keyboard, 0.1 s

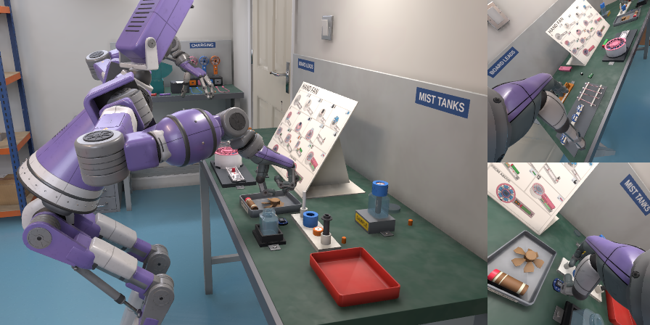R 83 415 1016, 10 99 -7, 97 -8 25, 8, tips 17 31 107, 18 63 108, 7 44 74, -10 40 66. L -195 293 1786, 0 100 0, -93 0 36, 96, tips 15 12 123, 21 -106 124, 4 -106 125, -13 -107 122. Base. Camera 480, 0 31 95, 100 1 0

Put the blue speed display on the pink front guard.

R> a2 f7 s3
